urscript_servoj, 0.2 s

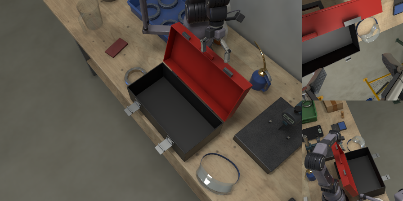R joints -14 -14 131 -2 38 60, 281 66 415, 41 8 -91, 63 70 35, 92. Camera 841 -11 1166, -45 -14 -89, -13 99 -9
servoj([-0.2441, -0.2499, 2.2950, -0.0351, 0.6649, 1.0472])
rq_move(0)

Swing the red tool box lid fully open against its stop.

servoj([-0.2375, -0.2593, 2.2946, -0.0120, 0.4753, 1.0221])
